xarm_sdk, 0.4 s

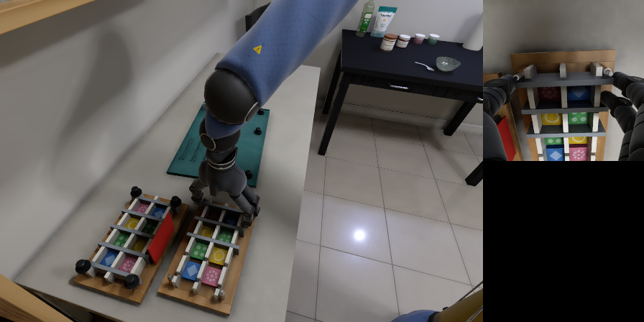R 299 -903 59, -4 -2 -100, -27 96 -1, 123, tips 0 -76 177, 15 73 178, -15 65 179. Base. Camera 598 -643 623, -58 -41 -70, -60 80 3
arm.set_servo_cartesian([298.7, -902.9, 59.3, -179.5, -2.5, -164.5])
arm.set_gripper_position(684)
arm.move_thumb(0.0, -76.0, 177.2)
arm.move_index(15.2, 73.4, 177.8)
arm.move_middle(-15.2, 64.8, 179.3)
base.move(0.0, 0.0, 0.0)

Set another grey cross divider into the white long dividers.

arm.set_servo_cartesian([297.7, -903.3, 53.0, -179.4, -0.3, -164.4])
arm.set_gripper_position(601)
arm.move_thumb(0.0, -69.2, 178.0)
arm.move_index(15.2, 63.6, 179.1)
arm.move_middle(-15.2, 64.4, 179.3)
base.move(0.0, -0.1, 0.0)
